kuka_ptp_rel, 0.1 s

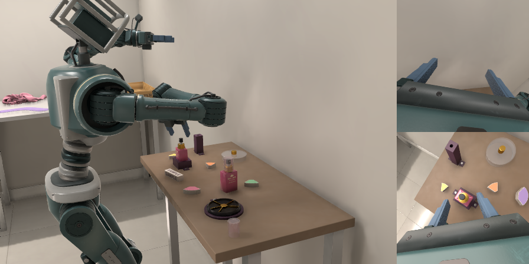R joints 83 18 -89 123 -124 79 65, 370 59 145, 38 34 -86, 67 -74 0, 62. L joints 7 103 35 141 67 -40 -112, 403 204 501, 91 -40 -7, -40 -91 11, 110. Torso joints 422. Base. Camera -140 -1397 595, 36 89 -28, 92 -39 -4

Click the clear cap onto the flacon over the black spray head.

R: PTP_REL {A1 0.44, A2 3.62, A3 1.41, A4 2.23, A5 2.07, A6 0.52, A7 -0.45}
R: GRIP(64.2)
